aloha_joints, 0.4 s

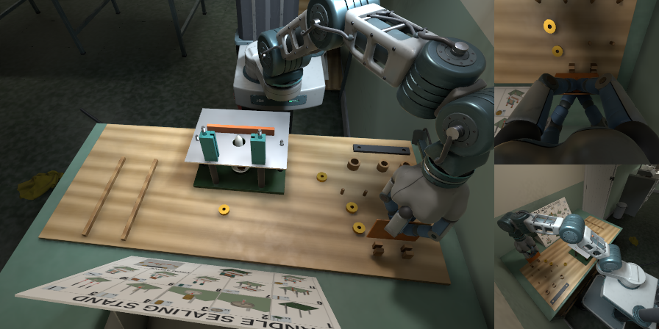R joints -19 -8 42 55 -1 82 -14, 658 276 988, 0 0 -100, 75 66 0, 3, tips 0 -10 156, 10 0 156, 0 12 156, -12 0 156. Torso joints 573. Base. Camera 927 31 1500, -61 -9 -78, -7 100 -6
[-0.329, -0.134, 0.742, 0.966, -0.017, 1.429, -0.244, 0.02, 0.000, -0.010, 0.156, 0.010, 0.000, 0.156, 0.000, 0.012, 0.156, -0.012, 0.000, 0.156, 0.573, 0.000, 0.000, 0.000]

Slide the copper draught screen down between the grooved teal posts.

[-0.224, -0.154, 0.427, 1.274, -0.024, 1.439, -0.323, 0.00, 0.000, 0.011, 0.143, -0.021, 0.000, 0.133, 0.000, -0.019, 0.134, 0.018, 0.000, 0.134, 0.573, 0.000, 0.000, 0.000]
